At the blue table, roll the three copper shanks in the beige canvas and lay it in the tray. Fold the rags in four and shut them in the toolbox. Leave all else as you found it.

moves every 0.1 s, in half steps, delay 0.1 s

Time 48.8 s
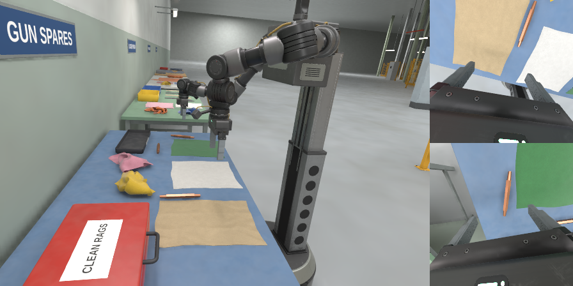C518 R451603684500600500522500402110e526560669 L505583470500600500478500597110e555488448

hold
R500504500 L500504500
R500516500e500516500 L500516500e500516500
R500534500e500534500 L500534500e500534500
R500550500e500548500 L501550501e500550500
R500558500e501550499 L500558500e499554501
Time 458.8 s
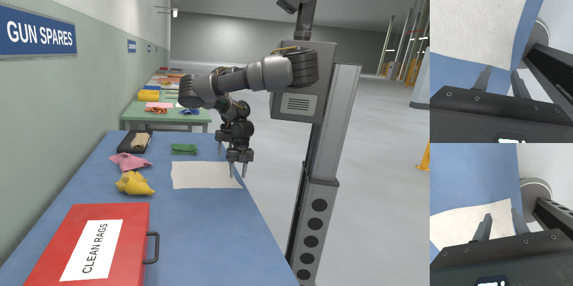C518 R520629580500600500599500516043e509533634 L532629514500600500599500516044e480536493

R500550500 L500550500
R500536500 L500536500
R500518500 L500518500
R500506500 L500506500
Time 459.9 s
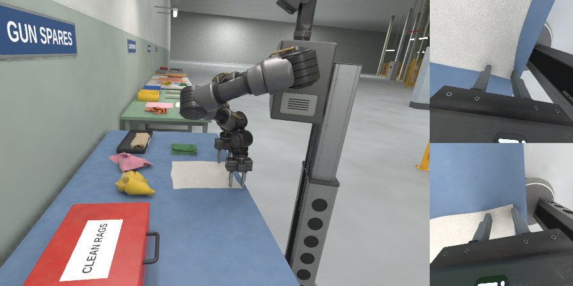C518 R520637580500600500599500516043e511539635 L532637514500600500599500516044e481543489

hold
hold
R500504500500500500492 L500506500500500500492
L500504500
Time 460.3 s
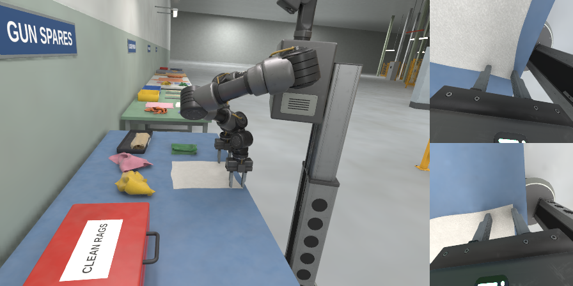C518 R520637580500600500599500516043e511539635 L532637514500600500599500516044e481543489

hold
hold
R500504500500500500496 L500504500500500500496
hold
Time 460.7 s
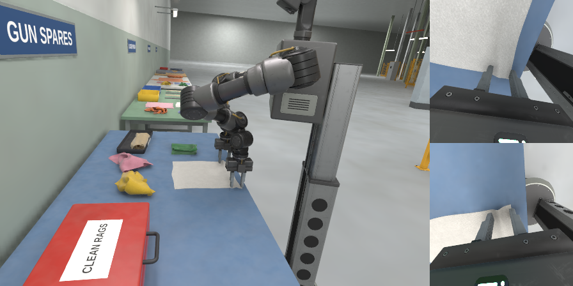C518 R520637580500600500599500516031e511539635 L532637514500600500599500516032e481543489

hold
hold
R500504500500500500494 L499504499500500500493
hold
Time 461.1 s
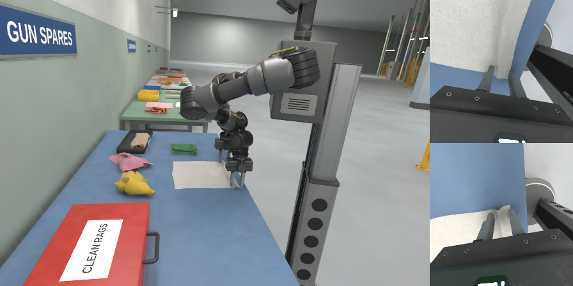C518 R520637580500600500599500516025e511539635 L532637514500600500599500516025e481543489

hold
hold
R500504500500500500494 L501504499499500499495
hold
hold
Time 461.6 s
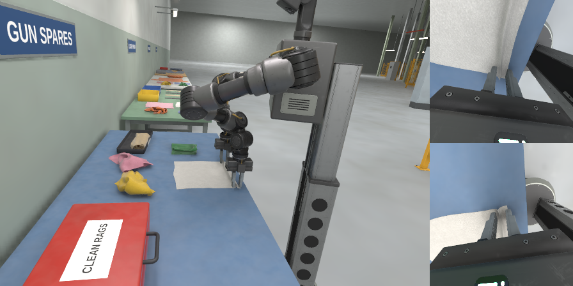C518 R520637580500600500599500516019e511539635 L532637514500600500599500516020e481543489

hold
R500506500500500500495 L500504500500500500495
R500504500
hold
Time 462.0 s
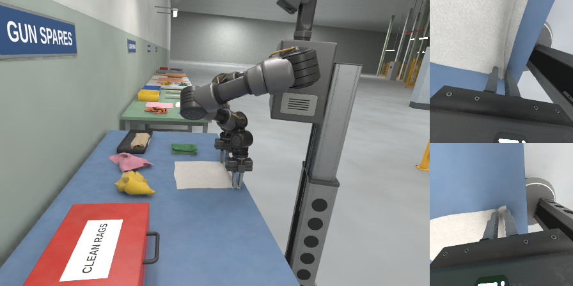C518 R520637580500600500599500516015e511539635 L532637514500600500599500516016e481543489

hold
R500504500500500500495 L500506500500500500494
hold
L501504499
hold
R500504500500500500497 L500504500499500499497
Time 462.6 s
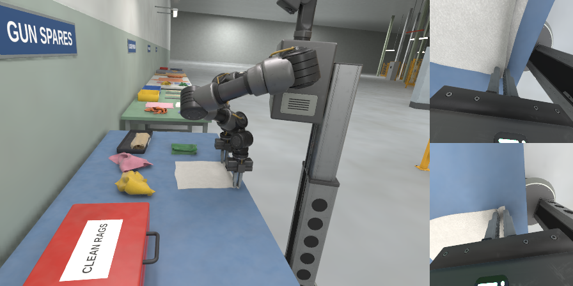C518 R520637580499600500599501516010e511539634 L532637514500600500599500516009e481543489

hold
R501504501501500499503 L501504499500500500504
hold
R501506501499500499495 L501504499500500500495
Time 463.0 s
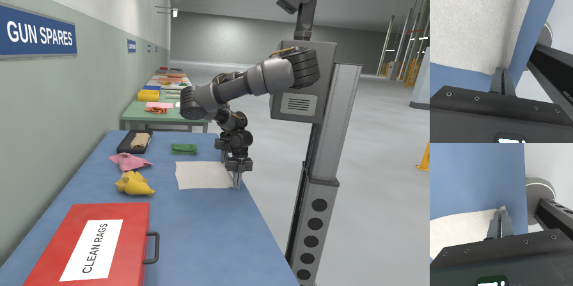C518 R520637580500600500599500516006e511539634 L532637514500600500599500516004e482543489

hold
R501504501500500500500
hold
hold
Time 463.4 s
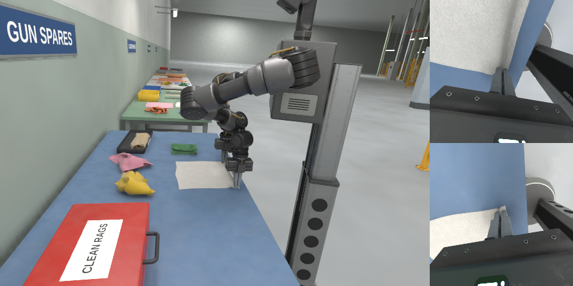C518 R520637580500600500599500516002e511539635 L532637514500600500599500516003e481543489

hold
R494494500501500499500 L493494499499500499500
R484482499500500497500 L484482496500500497500
R472466495501500496500 L472466495501498496500
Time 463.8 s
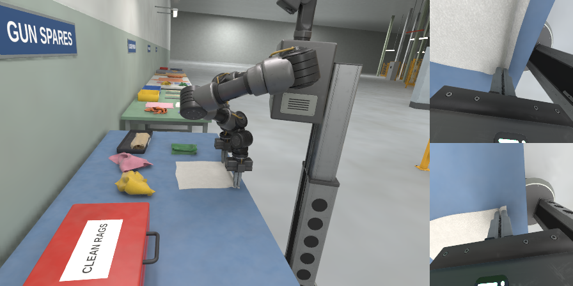C518 R518635580501600500599499516002e511538634 L530635514501600500599499516003e480542488

R464456494501500496500 L466456492500498494500
R460450492503500494500 L462452491500500494500
R457452492500500494500 L459454491500502494500
R456458494501500493500 L455458493501500493500
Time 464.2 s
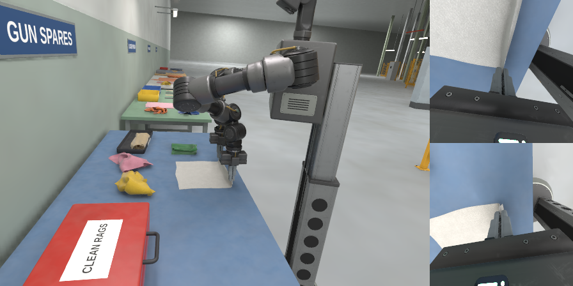C518 R511627579504600501599496516002e506530632 L523627513504600501599496516003e475532481

R455462493501500493500 L452462493501500493500
R449466493501500493500 L450464491501500493500
R446468490503500491500 L447468488503500491500
R445474491503500491500 L445474491501500490500e485460441
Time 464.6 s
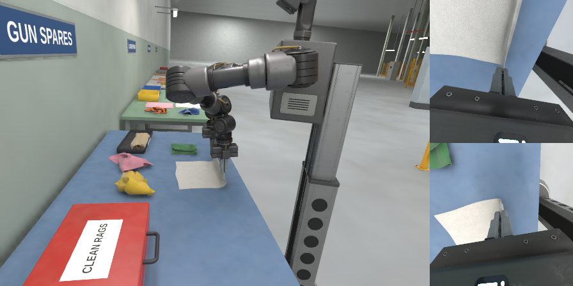C518 R501620577509600501598491516002e503523629 L514620511509600502598491516003e470524470

R445482491503500491500 L443484490501500490500e489466445
R442496491501500490500 L443496490501500490500
R443508490501500490500 L443508490501500490500
R442518491501500490500 L443520490501500490500
